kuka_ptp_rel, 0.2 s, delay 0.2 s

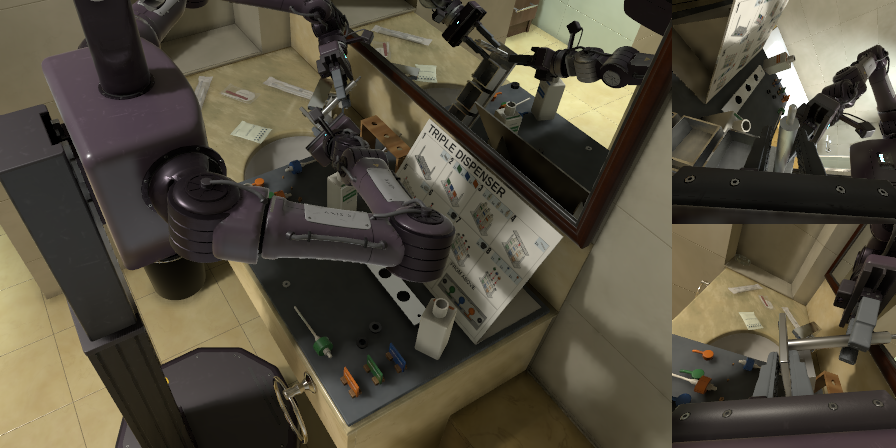R joints 80 34 -105 108 -4 0 -140, 460 143 265, 18 91 -36, 85 4 53, 12. L joints 99 45 -117 68 -48 78 -87, 537 169 304, -30 -86 -40, -49 -22 84, 27. Torso joints 788. Base. Camera -50 -778 1080, 35 58 -73, 86 -51 1

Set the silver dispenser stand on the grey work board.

R: GRIP(0.2)
L: PTP_REL {A1 -2.74, A2 1.52, A3 1.02, A4 1.18, A5 2.26, A6 2.09, A7 -2.18}
